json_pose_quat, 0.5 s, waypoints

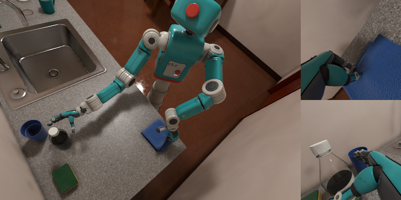R 455 -438 118, 96 -12 -26, -10 -99 7, 63, tips 10 -17 77, 14 79 77, 3 79 78, -9 79 75, -18 75 63. L 391 37 41, -10 -10 -99, -69 -71 14, 0, tips 10 -22 83, 12 -31 82, 4 -29 44, -6 -26 39, -14 -26 35. Camera 643 -200 787, -52 14 -85, -11 97 22
{"right": {"position": [0.455, -0.438, 0.118], "rotation": [0.057, 0.795, -0.021, 0.604], "gripper": 0.063, "thumb": [0.010, -0.017, 0.077], "index": [0.014, 0.079, 0.077], "middle": [0.003, 0.079, 0.078], "ring": [-0.009, 0.079, 0.075], "little": [-0.018, 0.075, 0.063]}, "left": {"position": [0.391, 0.037, 0.041], "rotation": [0.064, 0.925, -0.373, -0.027], "gripper": 0.000, "thumb": [0.010, -0.022, 0.083], "index": [0.012, -0.031, 0.082], "middle": [0.004, -0.029, 0.044], "ring": [-0.006, -0.026, 0.039], "little": [-0.014, -0.026, 0.035]}}

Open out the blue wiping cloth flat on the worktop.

{"right": {"position": [0.413, -0.433, 0.130], "rotation": [0.057, 0.795, -0.019, 0.604], "little": [-0.019, 0.077, 0.061]}, "left": {"position": [0.386, 0.033, 0.065], "thumb": [0.012, -0.045, 0.073], "index": [0.015, -0.012, 0.070], "middle": [0.004, -0.030, 0.042], "ring": [-0.006, -0.027, 0.038], "little": [-0.014, -0.027, 0.034]}}
